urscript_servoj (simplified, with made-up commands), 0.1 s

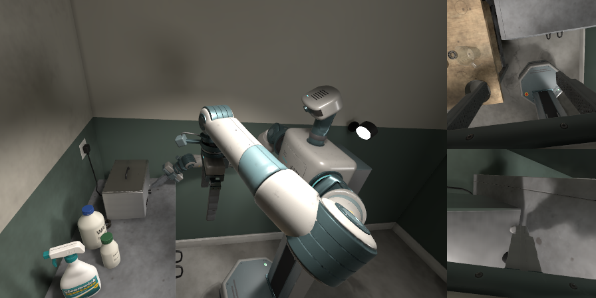R joints 18 38 -19 105 -158 62 -63, 712 -375 27, 75 0 -66, -66 -1 -75, 0. L joints 124 39 -94 110 -59 97 -108, 500 180 438, 0 0 -100, 0 -100 0, 128. Torso joints 829. Camera 601 663 906, -22 -83 -50, -97 19 12
right: servoj([0.3161, 0.6662, -0.3399, 1.8262, -2.7580, 1.0820, -1.0957])
right: rq_move(255)
left: servoj([2.1641, 0.6876, -1.6445, 1.9204, -1.0370, 1.6979, -1.8903])
left: rq_move(0)
set_torso([0.829])

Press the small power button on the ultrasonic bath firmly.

right: servoj([0.3428, 0.6545, -0.3504, 1.7876, -2.7546, 1.0699, -1.1091])
